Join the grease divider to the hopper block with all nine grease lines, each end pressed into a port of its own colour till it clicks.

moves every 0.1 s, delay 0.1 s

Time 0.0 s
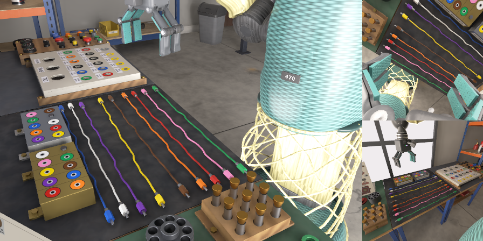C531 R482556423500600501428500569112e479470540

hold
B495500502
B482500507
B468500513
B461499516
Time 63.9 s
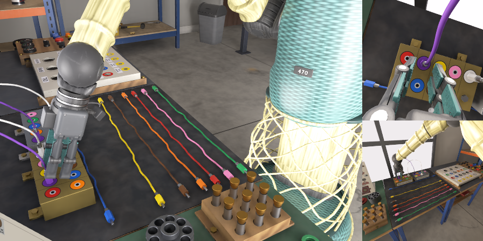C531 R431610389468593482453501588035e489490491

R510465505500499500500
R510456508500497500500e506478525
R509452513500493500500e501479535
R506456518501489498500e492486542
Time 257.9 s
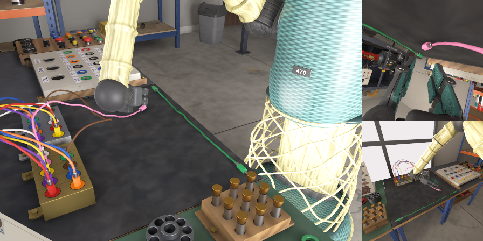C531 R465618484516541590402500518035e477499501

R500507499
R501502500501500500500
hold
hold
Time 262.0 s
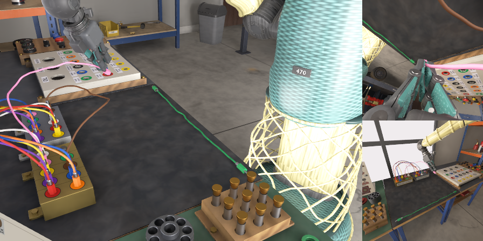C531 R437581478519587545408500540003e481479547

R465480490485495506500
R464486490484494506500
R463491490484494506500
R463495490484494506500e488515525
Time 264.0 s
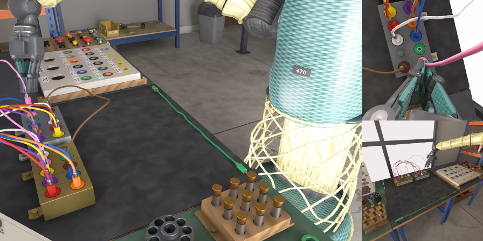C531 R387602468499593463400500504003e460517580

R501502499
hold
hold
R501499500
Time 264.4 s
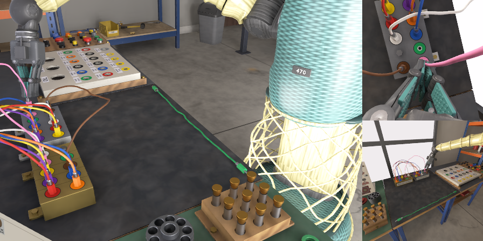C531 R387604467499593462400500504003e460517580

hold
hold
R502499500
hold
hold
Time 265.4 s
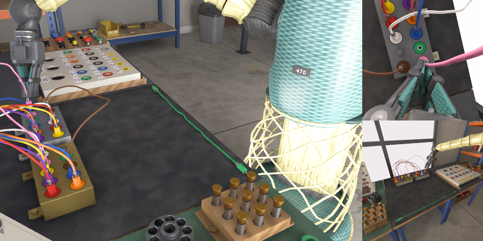C531 R386604468499593464400500504003e460517579

R501503500
R501504500
R500504499
R501503500
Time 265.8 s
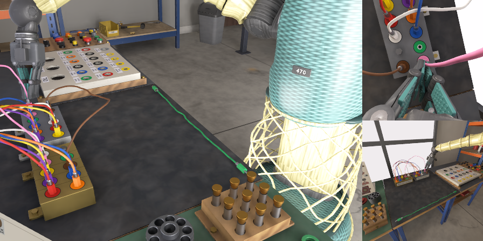C531 R386606468499593464400500504003e459517579

R501502500
hold
hold
hold
hold
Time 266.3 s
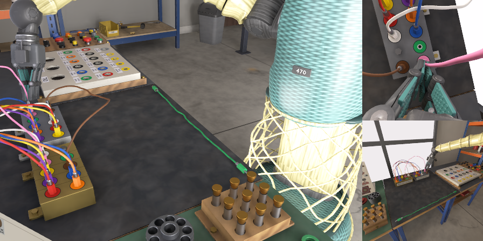C531 R386606468499593464400500504003e459518579

R501503500
R501506500
R500508500
R500509499
R500509500
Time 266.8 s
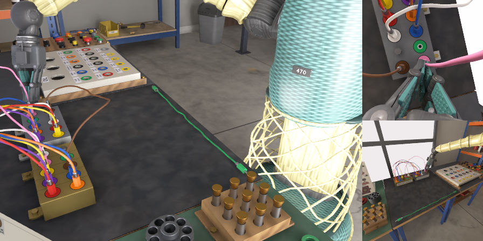C531 R386608468499593463400500504003e459518579

R500509500
R500509500
R501510500
R501508500
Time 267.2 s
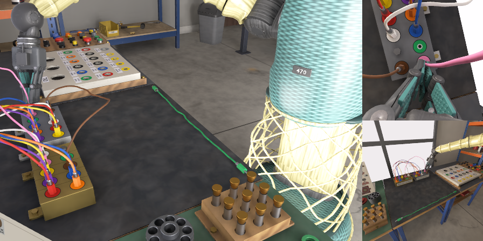C531 R386609468498593463400500504003e459519579

R501508501
R500509501
R500511501
hold
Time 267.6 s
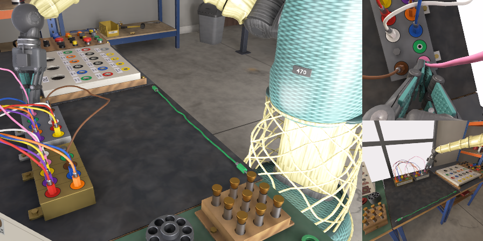C531 R386609468498593462400499504003e459519579

R501512500
hold
R501513501
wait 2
R500507501e498503496
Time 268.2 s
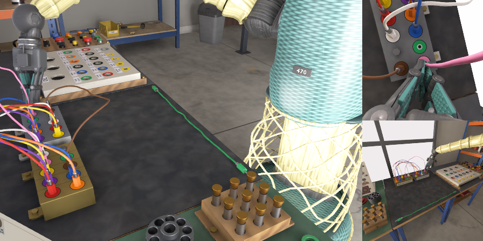C531 R386609468498592462400499504003e459519579

R500501501
R501499501
R501497500
hold
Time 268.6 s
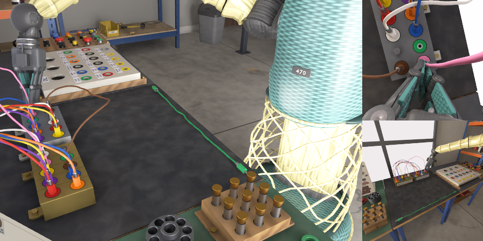C531 R386609468499593464400500504003e459519579

hold
hold
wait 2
R501498500500500500532
hold
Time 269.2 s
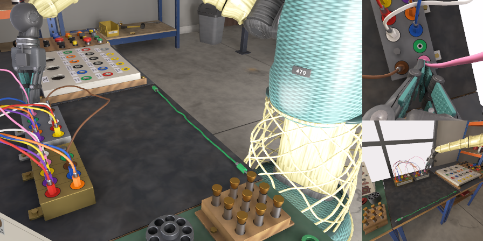C531 R386609468499593464400500504003e459519578

hold
hold
hold
hold
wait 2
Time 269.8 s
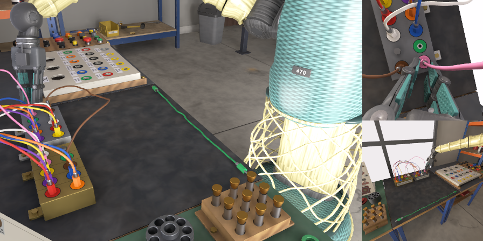C531 R386608468499593464400500504036e459519579

R500496501
R501487504
R501475507
R502465509
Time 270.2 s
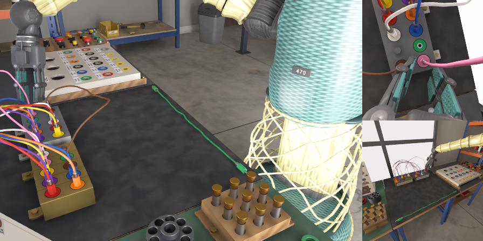C531 R386605469499593464400500504035e460517581

R503457510500503500500
R506452509500508500500e513481515
R512453505501513500500e516476512
R518461498502516499500
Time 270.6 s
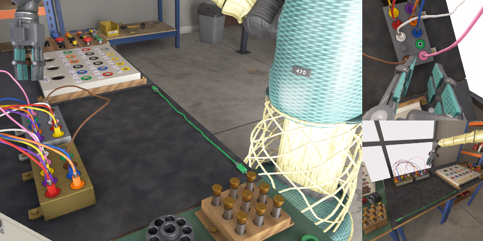C531 R388589473497593464400500509035e464512585

R523473492504518499500
R525481488505519499500
R526487487505519498500
R527492486505518497500
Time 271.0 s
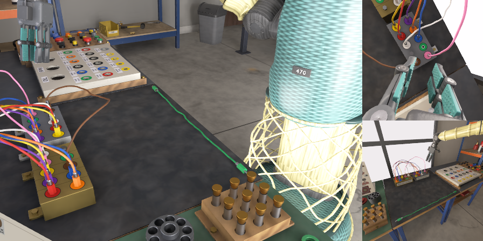C531 R398576470488595471408500538035e474494581

R529496484506517496500e515471471
R530497483507517495500e514473468
R531498482507517495500e514475465
R533499481507517494500e514477463
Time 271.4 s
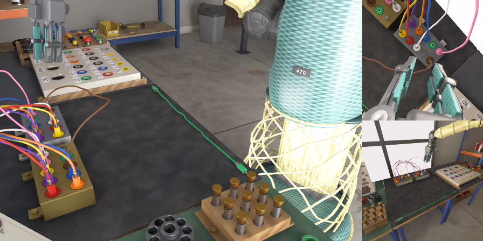C531 R410574463488598483421500561035e480481568

R535499480507516493500e514480464
R536498480507516493500e513483465
R537499480506516493500
R538499480505516492500
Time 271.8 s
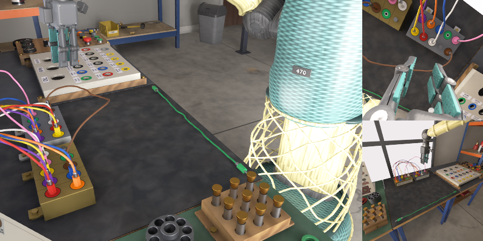C531 R425574455494600496439500579035e487473553

R539499480505516491500
R539499480505516491500e509493474
R539500480504515491500
R539500481503515491500
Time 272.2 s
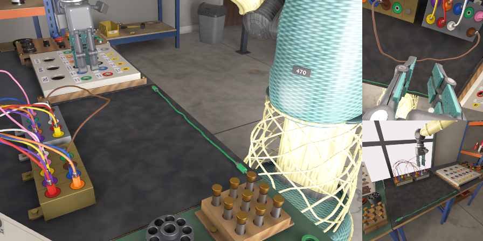C531 R442573446506600503459499591035e491469541

R539500482502516491500
R539500482502516490500e506497486
R539501482502516490500e503499489
R539501483501516490500
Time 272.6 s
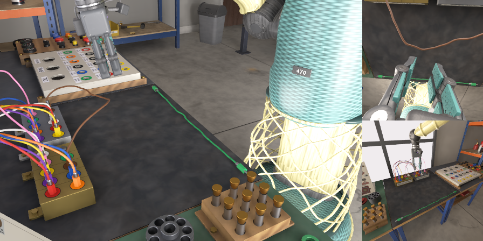C531 R459574438521598504482500598035e495467534

R539501484500516490500
R540501484499516490500
R539503485499516490500
R539505486498516490500e500500502
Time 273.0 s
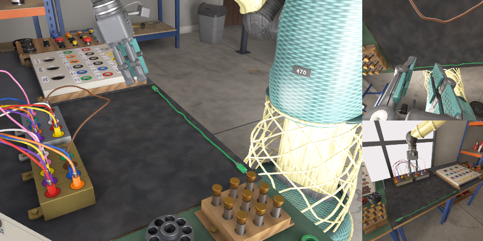C531 R476575431534594498506500600035e497466531

R539506486498517490500e499501505
R540507486497517490500e499500505
R540509487496516491500e498500506
R539511488496516491500e496502507
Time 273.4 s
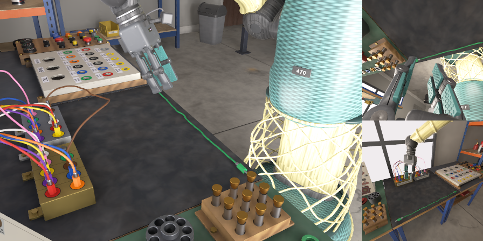C531 R493578425545588486531499595035e498465532

R538513489495516491500e494504508
R536515490495516491500e491506510
R535516492494517492500e487508511
R533518493494517492500
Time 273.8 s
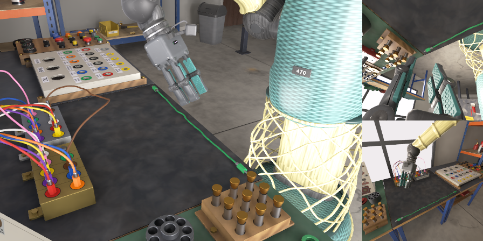C531 R507583421550582472550499587035e496467534

R531519494493516492500
R529522494492516493500
R528524495492517493500
R527526496491516493500
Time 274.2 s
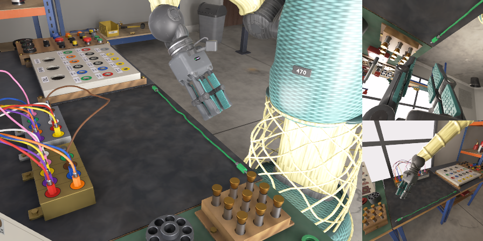C531 R522593418549571450572499570035e484476539

R524526498491514493500
R518524499491511494500
R514520499492509495500
R512519499492507496500
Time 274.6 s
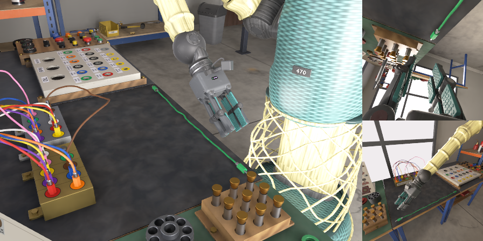C531 R532604417544560434584499555035e465501544

R509519500492506496500
R507518501491505496500e469572516
R505517501491504496500
R504518501491503496500
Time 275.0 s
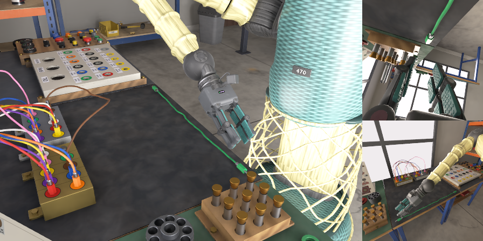C531 R536611417542551425588499548035e454523548

R501519501491502496500e485566517
R498516502493501497500e492552514
R499511501495500498500e494540514
R499506500497500499500e497525509
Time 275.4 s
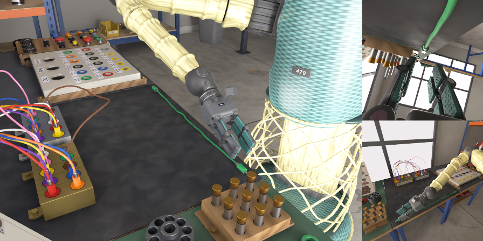C531 R537619417542540418589499546035e447552555

Re499511504
R500500500499500500500
hold
R500500500500500500484
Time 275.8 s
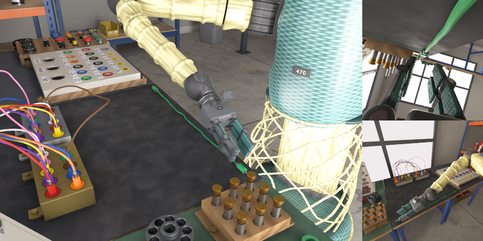C531 R537620417542538418589500546035e447555556

R499503499500501500500
R499506499500503500500
R499509499499503500500
R499511499499503500500
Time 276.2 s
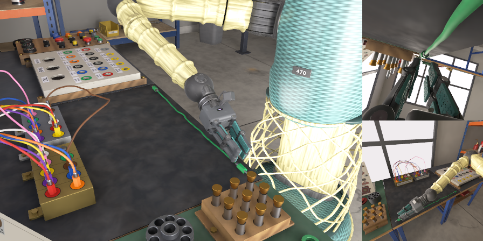C531 R536622417540537416590500543019e447558556

R499510499e499507498
R500507500e500502497
Re500501499
R500501500
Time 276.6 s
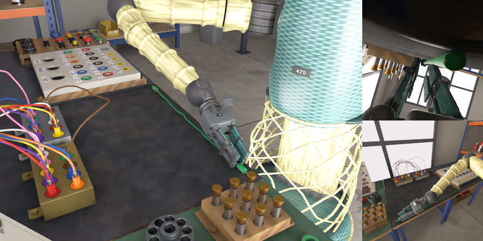C531 R536625417539537415591500542019e446561556

hold
hold
R500501500501500501481
hold
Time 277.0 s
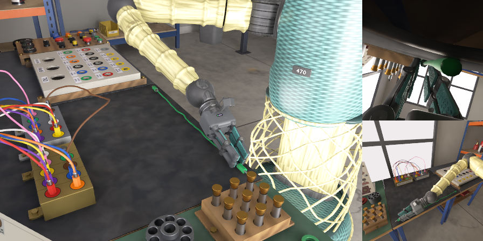C531 R536625417539537415591500542019e446560555

hold
R500501500500500500500
R500499500
R499491499503500501500
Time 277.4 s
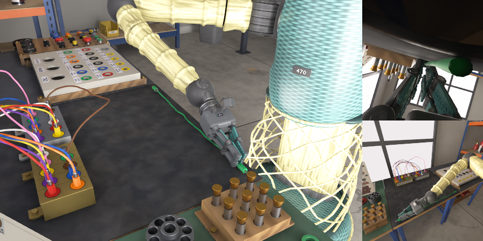C531 R536625417539537415591500542008e446560555

R498483498505500503500
R496479498506498503500e507448490
R494480498507497503500e510445491
R491480497507496503500e514439490
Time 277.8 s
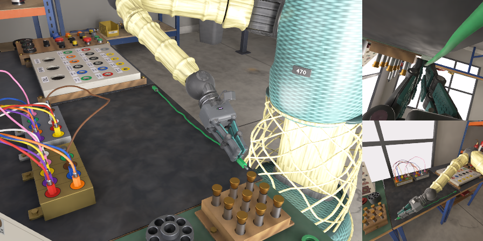C531 R534619416539544419590500543008e449541552

R491480497507495504500
R490480497507494504500
R488481496507494504500
R486481496508493505500
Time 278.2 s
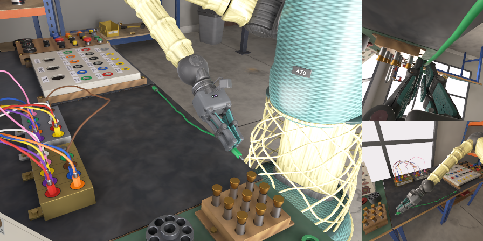C531 R531611415542552426587500549008e455521549

R483479495509492506500
R481476495509490507500
R477475494509487507500
R474475494509486507500
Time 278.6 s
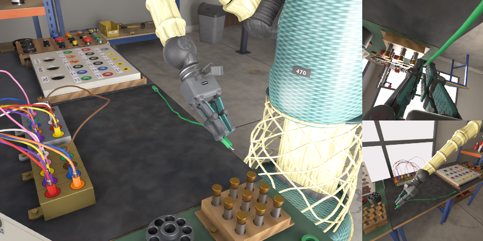C531 R523602414546563438581500559008e470493542

R472476494509486508500
R471476494509485509500
R469476494508485509500
R467477494508486509500
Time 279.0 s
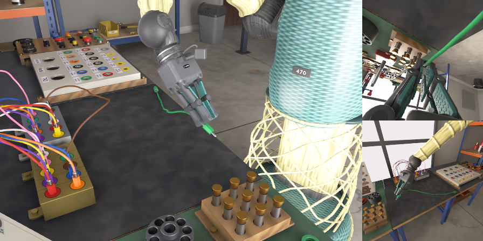C531 R509590411549577459564500577008e489473531

R467478495507486510500
R467479495506485510500
R468481495506485510500
R468483495506485511500
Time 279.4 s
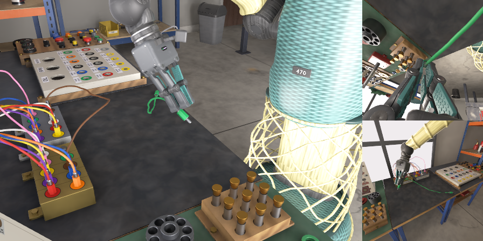C531 R495580409545586476547500588008e496469522

R468485495505485511500
R468488496504485511500
R468492497504485512500
R468494497503485512500
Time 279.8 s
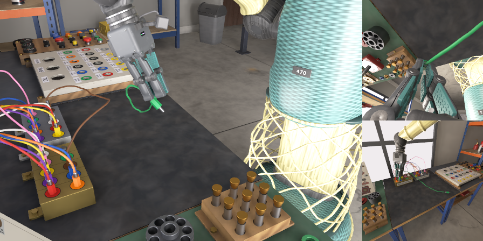C531 R481573408534594491527500596008e500468514

R469496497502485512500
R469498498502485512500
R469500499501485512500
R470500500501485512500
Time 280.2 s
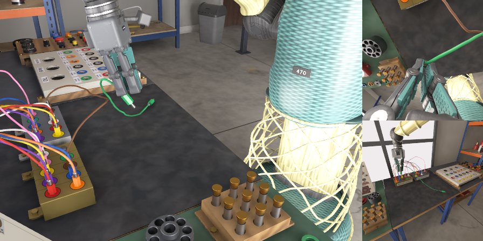C531 R467571407519598499505500600008e502469509

R470501501500485512500
R470501501499485512500e497501500
R472502501498485512500e497500503
R474502502498485512500e499499505
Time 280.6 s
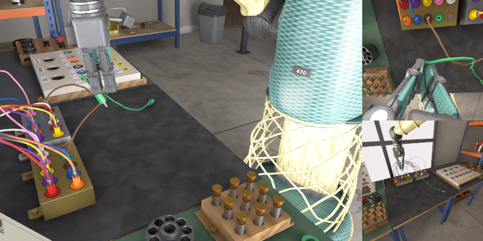C531 R454571408502600501483499599008e501470509

R477501503497485512500
R479501503496485512500
R481501504496485511500
R483502504496485510500
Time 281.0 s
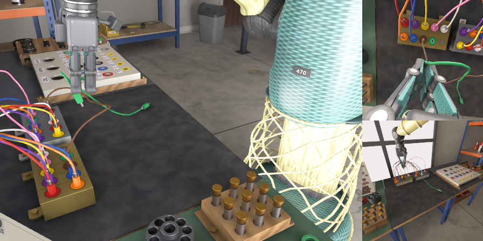C531 R444572409485599495462499592008e501468513

R484504504495485509500
R485506505495484509500
R486510506495483507500
R487516505495483506500e479510523
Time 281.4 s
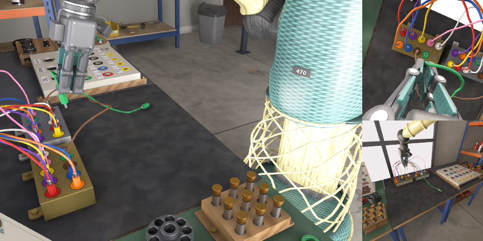C531 R438573411476596485444499583008e499468519

R490528504496483504500
R492538503497484502500
R496543502499488501500
R498542502500492501500
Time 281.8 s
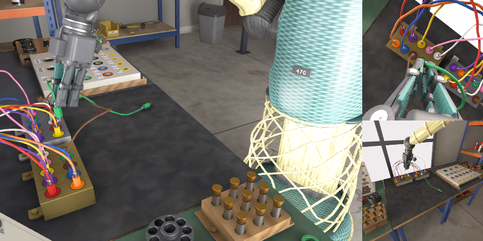C531 R433587413476593472424500565008e487476526

R500536501e488514492
R501528500500499500500e491511492
R501520501e496507493
R501514501e498504495
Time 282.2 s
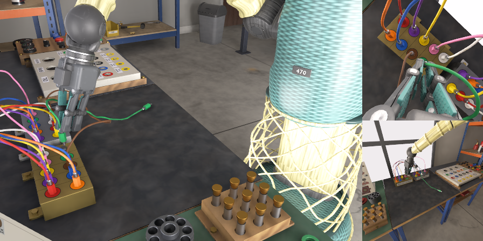C531 R432602413477593471420499560008e483481522

R501506500e499502497
Re500500499
hold
hold
R499504500500500499500
